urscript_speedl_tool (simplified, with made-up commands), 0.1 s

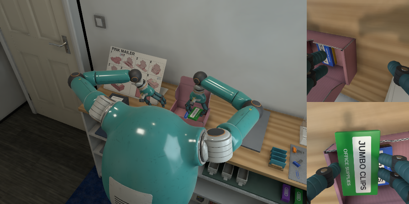R 230 962 1025, 0 100 -1, -85 1 52, 49, tips 0 -32 145, 12 34 146, -12 34 147. L 6 942 1079, 48 88 4, -79 41 46, 85, tips 0 51 146, 12 -51 146, -12 -51 147. Base. Camera 1890, -1 65 76, 100 1 0

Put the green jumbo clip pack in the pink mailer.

right: speedl(in_tool([-0.115, 0.138, 0.039, 0.01, -0.07, -0.41]), a=5)
right: rq_move(185)
right: set_thumb([0.000, 0.000, 0.000])
right: set_index([0.000, 0.000, 0.000])
right: set_middle([0.000, 0.000, 0.000])
left: speedl(in_tool([0.000, 0.000, 0.000, 0.00, 0.00, 0.00]), a=5)
left: rq_move(82)
left: set_thumb([0.000, 0.000, 0.000])
left: set_index([0.000, 0.000, 0.000])
left: set_middle([0.000, 0.000, 0.000])
set_base([0.000, 0.000, 0.00])
